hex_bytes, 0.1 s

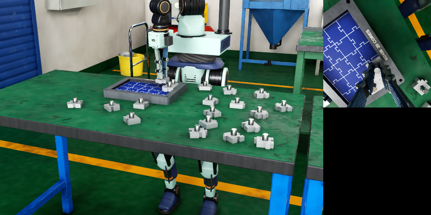R 0 405 1595, 3 100 6, 65 -6 76, 17. Base. Camera 480, 0 33 94, 100 0 0

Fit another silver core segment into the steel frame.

7F97FD817800800800FFE800800800
